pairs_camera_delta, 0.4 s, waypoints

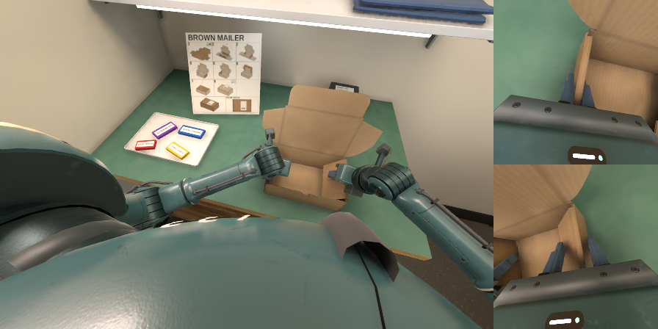R 287 39 611, -2 2 100, 95 32 2, 43. L 82 7 669, 14 7 99, 96 22 -15, 9. Base. Head 24 53. Camera 567, 0 -60 -80

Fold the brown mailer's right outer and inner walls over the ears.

R: position x=+8 y=+14 z=+18 rotation rx=-4.0 ry=+8.9 rz=-6.8 grip=-25 | L: position x=+1 y=+4 z=+4 rotation rx=+0.3 ry=-0.1 rz=+0.1 grip=-3 | base forward=+0 left=+0 turn_left=+0.0
